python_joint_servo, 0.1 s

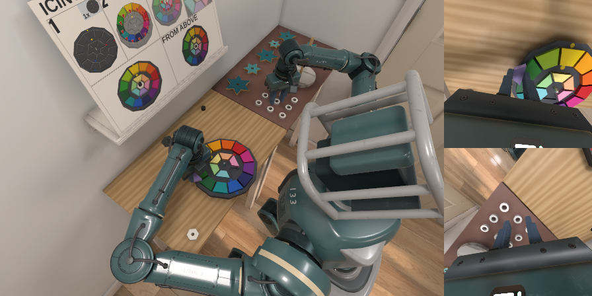R joints 96 75 -74 122 -77 107 80, 352 -321 97, 1 0 -100, 52 85 0, 31. L joints 93 32 -81 108 96 -98 69, 411 93 56, 1 -1 -100, -13 -99 1, 21. Torso joints 242. Base. Camera 123 359 819, 31 -45 -84, -80 -59 2
right.servo_j([1.671, 1.307, -1.299, 2.123, -1.351, 1.863, 1.401])
right.gripper.move(0.031)
left.servo_j([1.629, 0.563, -1.422, 1.891, 1.667, -1.717, 1.211])
left.gripper.move(0.021)
torso.move(0.242)
base.move(0.000, 0.000, 0.000)

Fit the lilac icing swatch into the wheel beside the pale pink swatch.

left.servo_j([1.625, 0.473, -1.386, 1.985, 1.695, -1.736, 0.921])
left.gripper.move(0.017)
